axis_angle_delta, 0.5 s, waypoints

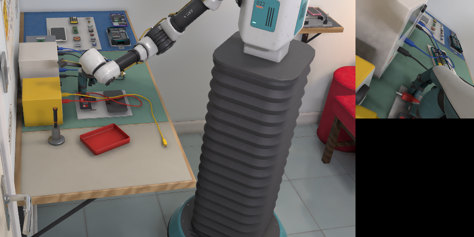R 292 -592 20, 4 -9 -100, -77 -63 3, 15, tips 14 30 125, 24 59 125, 6 61 125, -10 40 66, -21 39 59. Base. Camera 1596 434 1020, -75 -35 -56, -47 88 8

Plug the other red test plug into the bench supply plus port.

position: -0.1 0.0 -0.3; rotation: 0.55 0.71 0.44 0.2; gripper: 1.1; thumb: 0.1 0.0 0.0; index: 0.0 0.1 0.0; middle: 0.0 -0.8 0.0; ring: 0.0 0.0 0.0; little: 0.0 0.0 0.0
